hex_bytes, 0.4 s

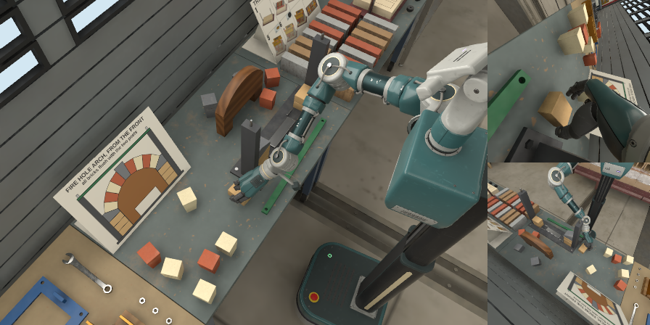R 3 1317 670, -41 85 34, -63 0 -78, 70, tips 15 4 125, 24 90 126, 6 89 126, -10 40 66, -22 40 59. Base. Camera 1369, 0 86 51, 100 -1 0

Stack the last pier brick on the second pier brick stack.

83F8088A080080080043A800800800800800800800800800800800800800800800800800800
